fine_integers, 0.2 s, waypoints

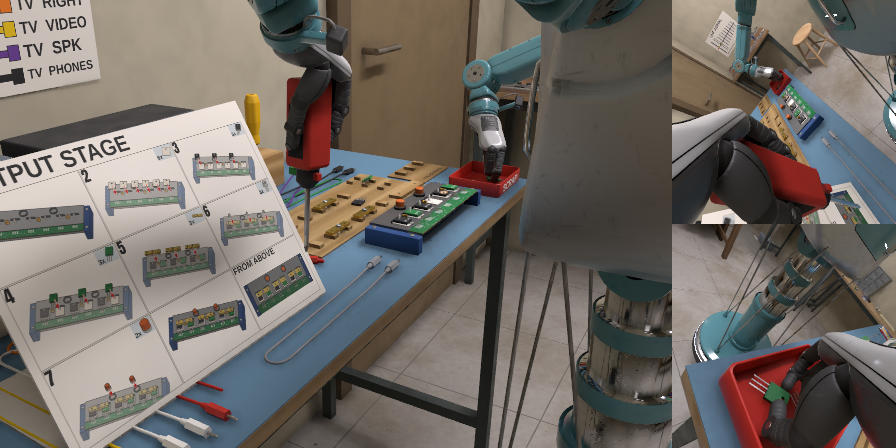R 417 -335 8, 0 0 -100, -63 78 0, 7, tips 18 31 107, 18 61 108, 6 45 63. L 327 303 247, 17 3 -99, -18 98 0, 35, tips 2 -13 123, 22 -61 125, 3 -66 126. Base. Camera -214 893 453, 61 -70 -37, -76 -65 -1
41677,-33455,767,10419,-29616,44,723,1780,3058,10717,1786,6101,10842,649,4462,6301,32696,30343,24743,-2619,29588,219,3520,197,-1350,12275,2202,-6142,12487,296,-6597,12568,0,0,0

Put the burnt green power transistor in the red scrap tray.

41691,-33432,549,10426,-29642,76,709,1780,2958,10717,1786,6201,10842,651,4467,6297,32651,30313,24854,-2617,29580,230,1995,632,-3848,11881,2107,-4924,12002,317,-5668,12234,-5,-3,2
